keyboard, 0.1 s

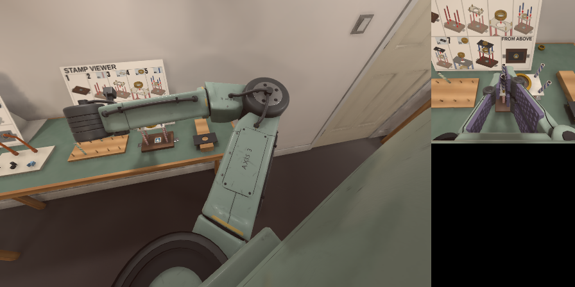R -298 339 440, -17 56 81, 98 0 21, 7. Base. Camera 514, 0 74 68, 100 0 0

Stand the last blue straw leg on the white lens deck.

> f4 x7
